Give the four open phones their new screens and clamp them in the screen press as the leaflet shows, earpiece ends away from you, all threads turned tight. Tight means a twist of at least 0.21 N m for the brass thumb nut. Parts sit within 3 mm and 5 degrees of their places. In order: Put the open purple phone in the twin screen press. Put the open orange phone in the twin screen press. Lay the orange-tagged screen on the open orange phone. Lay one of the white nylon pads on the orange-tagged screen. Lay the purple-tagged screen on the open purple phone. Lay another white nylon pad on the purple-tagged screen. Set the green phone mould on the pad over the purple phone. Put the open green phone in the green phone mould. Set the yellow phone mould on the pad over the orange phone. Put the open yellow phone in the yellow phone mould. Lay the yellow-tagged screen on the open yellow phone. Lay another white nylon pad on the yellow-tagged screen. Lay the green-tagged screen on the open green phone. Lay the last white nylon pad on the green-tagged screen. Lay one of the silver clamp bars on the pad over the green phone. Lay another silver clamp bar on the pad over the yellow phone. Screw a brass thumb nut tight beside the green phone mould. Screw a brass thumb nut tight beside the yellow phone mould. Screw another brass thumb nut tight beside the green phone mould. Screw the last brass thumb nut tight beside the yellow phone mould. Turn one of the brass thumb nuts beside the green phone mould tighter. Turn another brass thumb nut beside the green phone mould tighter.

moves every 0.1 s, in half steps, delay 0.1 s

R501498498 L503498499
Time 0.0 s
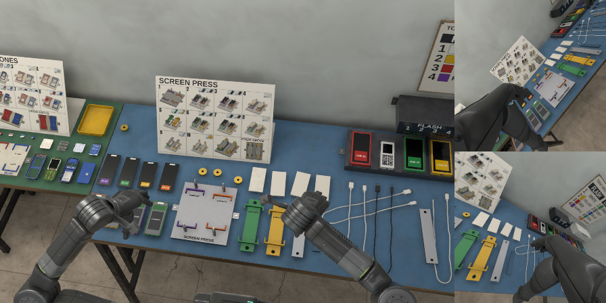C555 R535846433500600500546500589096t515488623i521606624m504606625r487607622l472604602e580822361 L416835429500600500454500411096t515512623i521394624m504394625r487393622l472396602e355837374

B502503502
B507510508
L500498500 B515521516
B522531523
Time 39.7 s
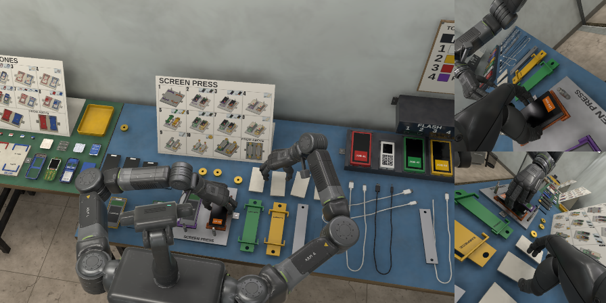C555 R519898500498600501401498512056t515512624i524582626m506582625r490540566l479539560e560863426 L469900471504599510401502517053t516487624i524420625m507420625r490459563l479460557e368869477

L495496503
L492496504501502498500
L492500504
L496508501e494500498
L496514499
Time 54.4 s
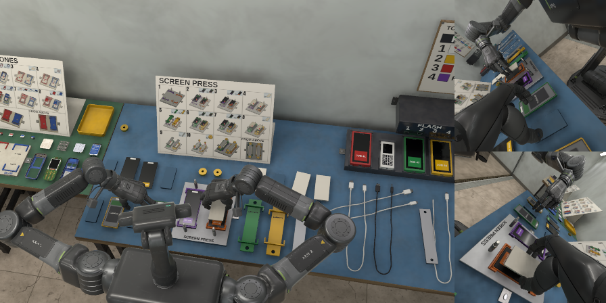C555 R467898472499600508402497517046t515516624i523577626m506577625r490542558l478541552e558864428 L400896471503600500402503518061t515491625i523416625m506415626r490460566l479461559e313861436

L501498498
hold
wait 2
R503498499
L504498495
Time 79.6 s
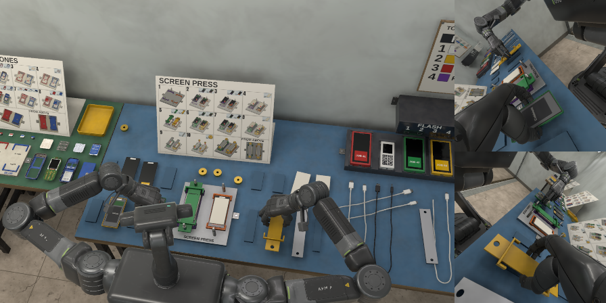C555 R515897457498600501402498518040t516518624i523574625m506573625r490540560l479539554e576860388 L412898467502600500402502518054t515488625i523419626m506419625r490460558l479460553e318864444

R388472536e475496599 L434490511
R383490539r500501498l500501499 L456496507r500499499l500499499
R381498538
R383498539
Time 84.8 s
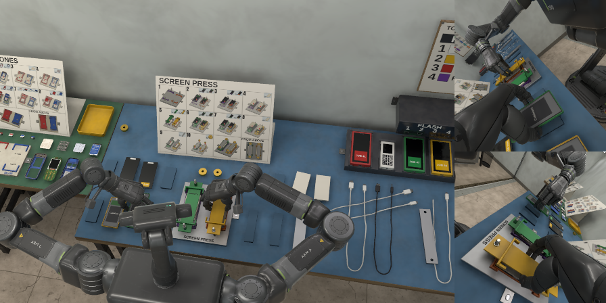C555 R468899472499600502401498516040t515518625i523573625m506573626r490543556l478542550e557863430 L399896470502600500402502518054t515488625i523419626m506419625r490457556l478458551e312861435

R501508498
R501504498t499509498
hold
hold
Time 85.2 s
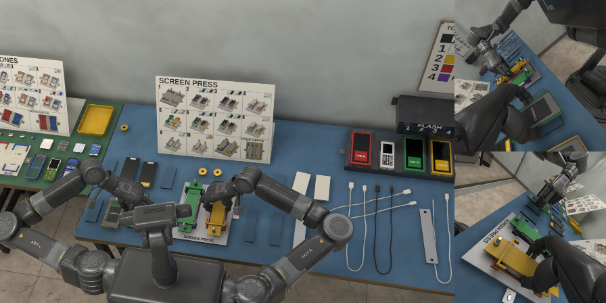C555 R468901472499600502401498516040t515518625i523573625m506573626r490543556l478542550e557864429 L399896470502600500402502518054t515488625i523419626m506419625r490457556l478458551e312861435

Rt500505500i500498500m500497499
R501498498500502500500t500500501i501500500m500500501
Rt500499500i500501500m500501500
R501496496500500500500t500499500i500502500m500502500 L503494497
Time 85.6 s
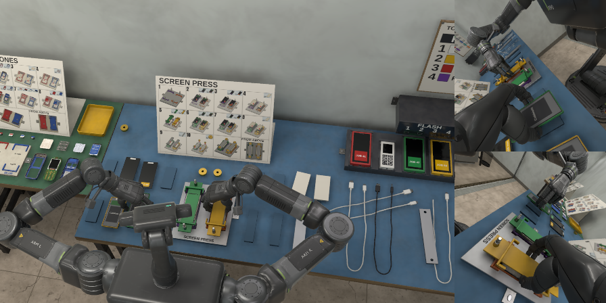C555 R467901472499600502401498516041t515517625i523574625m506573626r490543556l478542550e557864429 L399896470502600500402502518054t515488625i523419626m506419625r490457556l478458551e312861435

R501484496t500498500i499503500m500502500 L503486497
R504468499t500497500i500503500m500503500 L507474498
R523460507t500494500i500507500m500508500r500498504l500499503 L523470501
R548464515m500507499r500499504e519480479 L541470502
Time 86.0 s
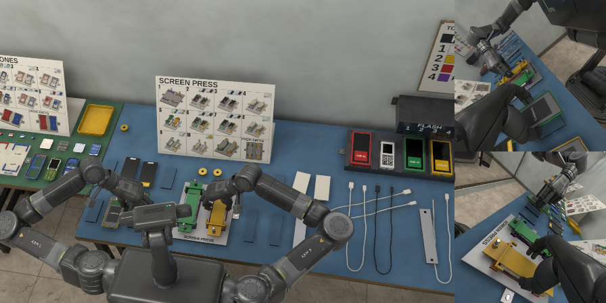C555 R468898472499600502401498516047t515514625i523577625m506577626r490543556l478542551e557863430 L400893470502600500402502518054t515488625i523419626m506419625r490457556l478458551e312861435

R580476527499502502500t500498500r500498507l501498506 L561478506
R601486533499504502500r500500504l501499503 L571486507t499491499i501504499e543502564
R612496537499506502500r500500503l501498503 L575494507
R612498537500506500500r500500502l501499503 L575496507
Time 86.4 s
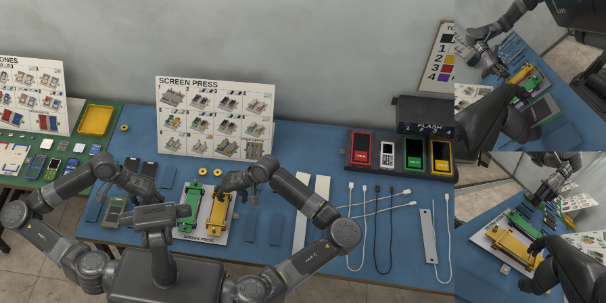C555 R483894478498600502402498518056t515511625i523582625m506583625r490541562l479540556e562861424 L411890471502600500402502518054t514488624i524419625m506419625r490457556l478458551e319862445

R612498537500508500500r500500502 L575496507
R611498539498508499500r500500502l500500502e514496475 L575496509
R611498539498508499500r500499501e510494482 L575498509
R611498539501508498500r500499501e509490486 L573500508
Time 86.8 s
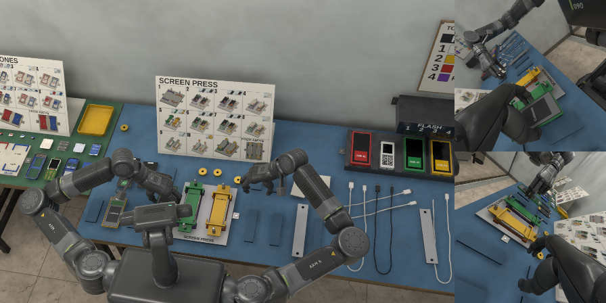C555 R504894486497600501403497523056t515511625i523582625m506583625r490541565l479539559e566862417 L425889473502600500402502518054t514488624i525420625m507419625r490457556l478458551e329863457

R610498538501508498500r500499501 L573502508t501490499
R610498538500508500500 L569506507
R606500537498508499500 L559516506
R601506533498508499500 L545526504
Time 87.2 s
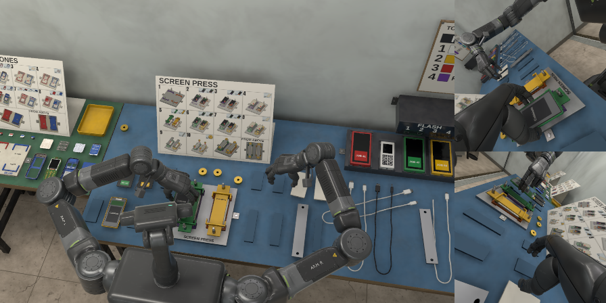C555 R525894493497600501404497528056t515511625i523582625m506583625r490540566l479539559e567861416 L439891475502600500402502518054t514488624i525419625m507419625r490457556l478458551e341863466

R576518526 L525530501
R547524517 L509526499t502491499i499504500m499505499
R521520507 L499516497
hold
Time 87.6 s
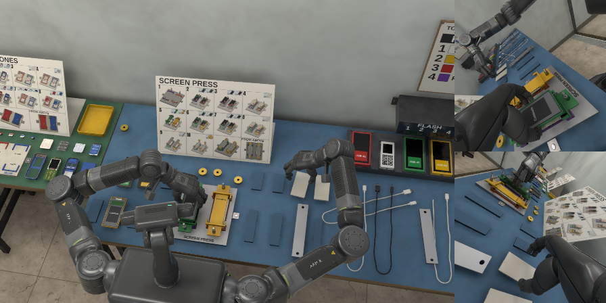C555 R539898498497600500405497530056t515511625i523582625m506583625r490540566l479539559e566862418 L444896476502600500402502518054t515488624i524419625m506419625r490457556l478458551e346866469

hold
hold
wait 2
R496498501
R494496500 L496496501
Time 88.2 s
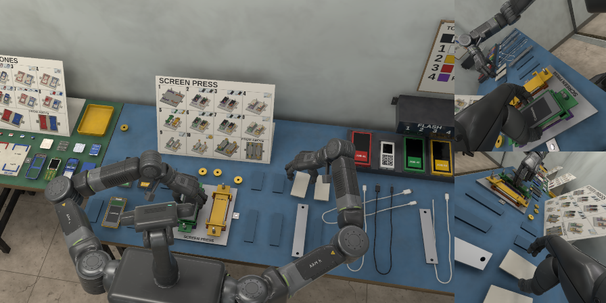C555 R540898498498600500405498530056t515511625i523582625m506583625r490540566l479539559e565862418 L444897475502600500402502518054t515488624i524419625m506419625r490457556l478458551e346867469

hold
hold
hold
L499502497t499491500
L496508499500502500500
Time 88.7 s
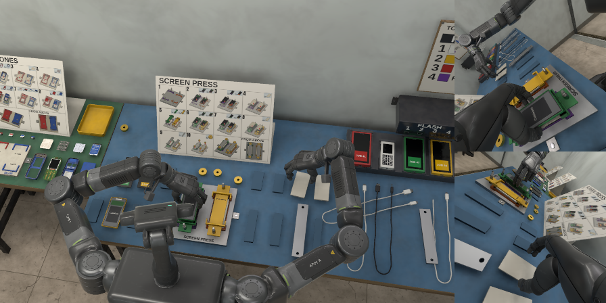C555 R539898498498600500405498530056t515511625i523582625m506583625r490540566l479539559e565862418 L444897476502600500402502518054t515488624i524419625m506419625r490457556l478458551e345867468

L496516499
L496518499
L499514497
hold
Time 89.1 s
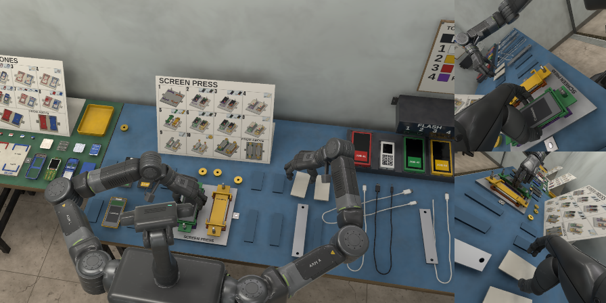C555 R539898498498600500405498530056t515511625i523582625m506583625r490540566l479539559e565862418 L443900476502600500402502519054t515488625i524419625m506419625r490457556l478458551e345868468

hold
L499502497500502500500t500493500i500503500m500503500
Lt500498500i500501500m500501500
L501498496t500501500i500499500m500499500
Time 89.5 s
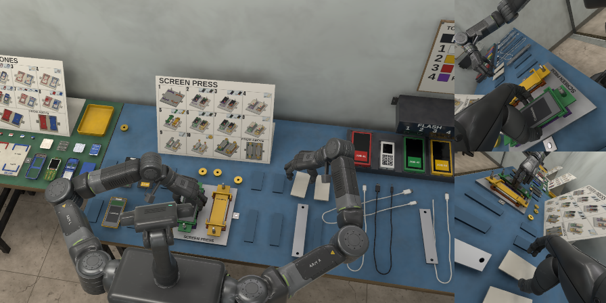C555 R539898498498600500405498530056t515511625i523582625m506583625r490540566l479539559e565862419 L443900476502600500402502519055t515489625i524419625m506419625r490457556l478458551e345869468

L499496496t500501500i500499500e498492499
L499482497t500502500i500498500m500498500
L494468498t500502500i500497500m500497500
L473460500t500503500i500496500m500496500
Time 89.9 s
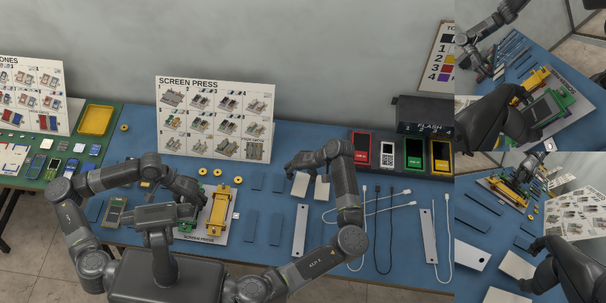C555 R539898498498600501405498530056t515511625i523582625m506583625r490540566l479539559e565862418 L443899475502600500402502519058t515491625i524417625m506417625r490457556l478458551e345867468

L446462500r500502504l501502503
L410474499500498500500r500501504l500501503
L388488497r500502507l501502506
L376496495l500501503
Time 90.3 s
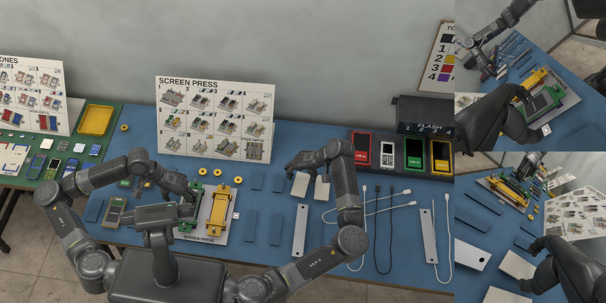C555 R539898498497600500405497530056t515511625i523582625m506583625r490540566l479539559e565862418 L432893476502600500402502519064t515493625i524414625m506414625r490458559l478459553e338865464

L376498495r499500503l501502503
L378500496r500500502l501501503
L378500496r500500502
L378498494500498500500l500500502
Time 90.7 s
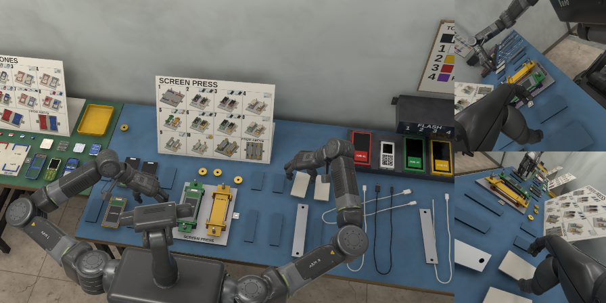C555 R539898498498600500405498530056t515511625i523582625m506583625r490540566l479539559e565862418 L409893475503600500402502518065t515493625i524414625m506414625r490459564l479461558e321864448

L376498495r500500501
R499498497 L378502494
L389510495497500501500
L415522497
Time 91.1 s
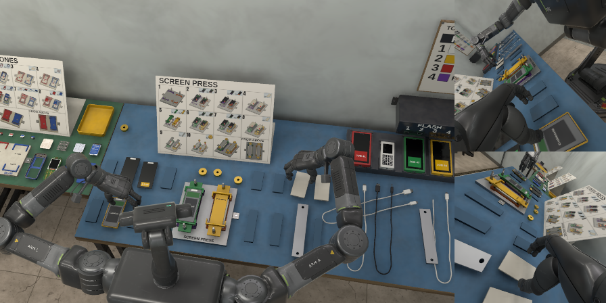C555 R539898498498600500405498530056t515511625i523582625m506583625r490540566l479539559e565862419 L386893474503600501402503517065t514493625i524414625m506414625r490459565l479461559e309859429

L446532498
L477526499
hold
hold
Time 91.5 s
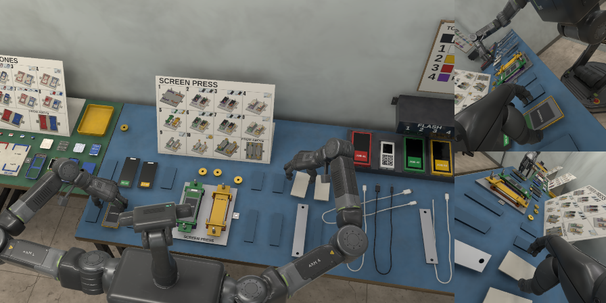C555 R539898498498600500405498530056t515511625i523582625m506583625r490540566l479539559e565862419 L376898474503600499402503517065t515493625i524414625m506414625r490459565l479461559e306856420

hold
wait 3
L501498496
hold
hold
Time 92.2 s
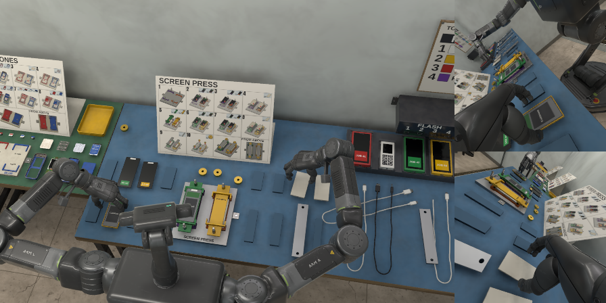C555 R539898498498600500405498530056t515511625i523582625m506583625r490540566l479539559e565862419 L376898474502600499402502517065t515493625i524414625m506414625r490459565l479461559e306856420

hold
L505504497t500498500i500501500m501501500
L508512496t501497500i500502500m501502500
L508522496t501493500i500504500m500504499r500500498l500499498
L503528497t501500500i500501500m500501500r500500501l500499500
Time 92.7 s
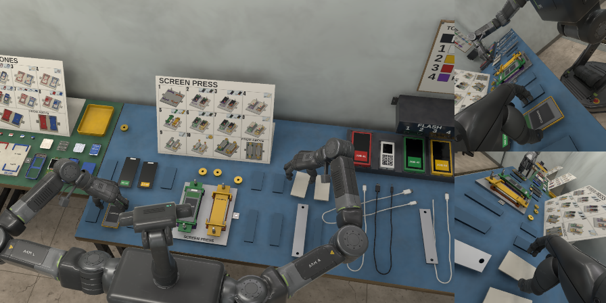C555 R539898498498600500405498530056t515511625i523582625m506583625r490540566l479539559e565862419 L377899474502600499402502517063t515492625i524414625m506414625r490459565l479461559e306857420

L501532498t500501500m500499500l500500501
L499528497
L499518497i500499500
hold
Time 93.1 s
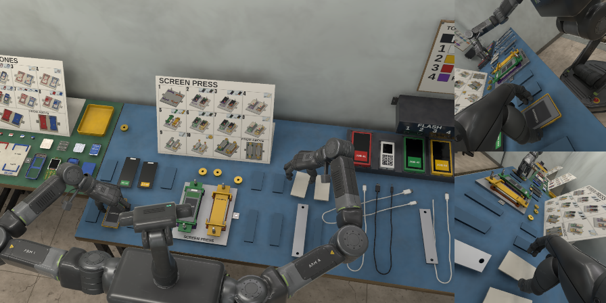C555 R539898498498600500405498530056t515511625i523582625m506583625r490540566l479539559e565862419 L377905473502600499402502517061t515492625i524416625m506415625r490459566l478461560e306857420

hold
hold
Lt500501500i500503500m500503500
Li500505500m500505500
Li500505500m500505500
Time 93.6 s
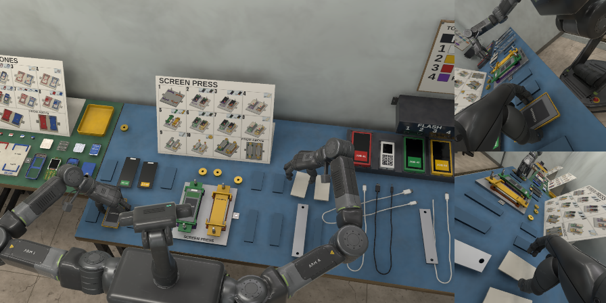C555 R539898498498600500405498530056t515511625i523582625m506583625r490540566l479539559e565862419 L377906473502600499402502517061t515492625i524417625m506417625r490459566l478461560e306857420

Li500505500m500505500
Li500505500m500505500
Li500505500m500505500
Lt500497500i499500500m500501500r500500499
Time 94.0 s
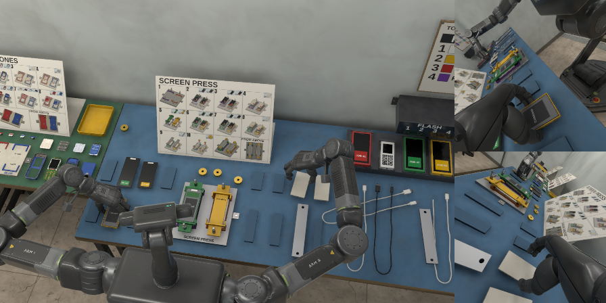C555 R539898498498600500405498530056t515511625i523582625m506583625r490540566l479539559e565862419 L377906473502600499402502517056t515493625i524423625m506422625r490459566l478461560e306857420

Lt500491500i500501500m500501500r500500497l501499498
L500496500t501489500m500501499
L501488498t501489500i500504500m500504499r500500497l501500497
L503474499m500505499r500500497l501500497
